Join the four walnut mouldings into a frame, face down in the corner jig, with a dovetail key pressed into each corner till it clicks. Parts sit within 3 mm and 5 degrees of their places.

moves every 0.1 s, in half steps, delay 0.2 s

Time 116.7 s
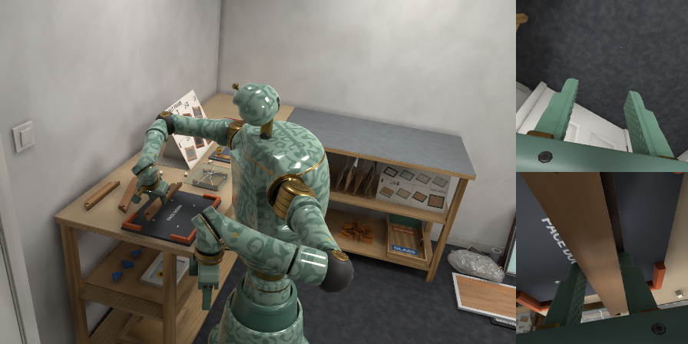C527 R430728607512587548403499525033e425663651 L490696449500600500513500401046e560656439

R617508484
R584510490500500498500
R548510494
R522504499
hold
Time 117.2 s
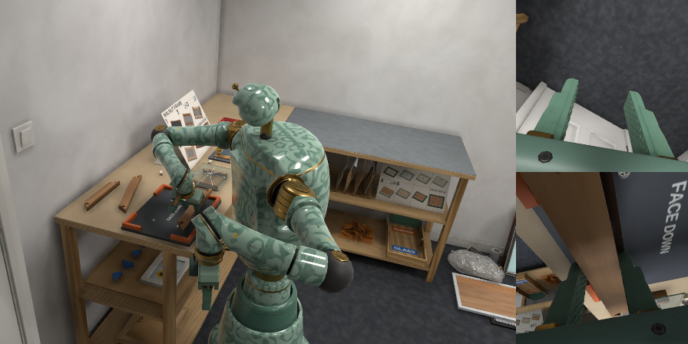C527 R461729600511587548403499525033e424673639 L490696449500600500513500401046e560656439

hold
R500500500
hold
hold
R500500502
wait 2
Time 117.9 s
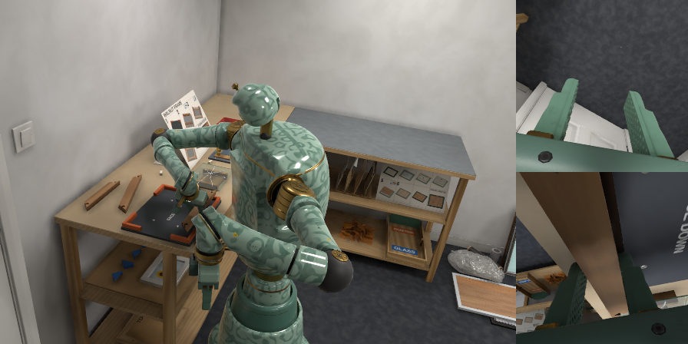C527 R464730600512587548403500526033e424675638 L490696449500600500513500401046e560656439

hold
R502510500502500501500
R502522500501502504500
R502526500
R500524502500500500500
